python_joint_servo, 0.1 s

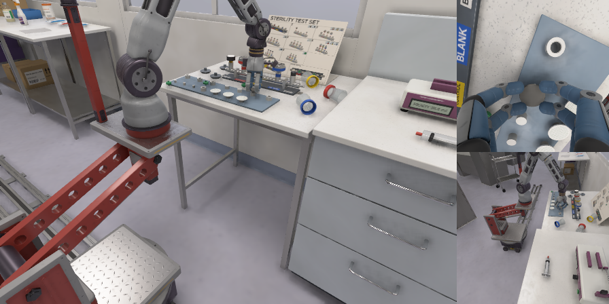R joints 23 23 118 0 40 134, 733 -184 888, -1 0 -100, -92 -39 1, 21, tips 18 -20 130, 18 17 130, -18 17 130, -18 -18 130. Torso joints 354. Base. Camera -240 -769 1316, 67 50 -55, 60 -80 0
arm.servo_j([0.402, 0.408, 2.055, -0.001, 0.690, 2.338])
arm.gripper.move(0.021)
arm.move_thumb(0.018, -0.020, 0.130)
arm.move_index(0.018, 0.017, 0.130)
arm.move_middle(-0.018, 0.017, 0.130)
arm.move_ring(-0.018, -0.018, 0.130)
torso.move(0.354)
base.move(0.000, 0.000, 0.000)

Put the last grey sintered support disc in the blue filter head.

arm.servo_j([0.391, 0.380, 1.947, -0.001, 0.825, 2.348])
arm.gripper.move(0.006)
arm.move_thumb(0.018, -0.018, 0.129)
arm.move_index(0.018, 0.014, 0.129)
arm.move_middle(-0.018, 0.014, 0.129)
arm.move_ring(-0.018, -0.015, 0.129)
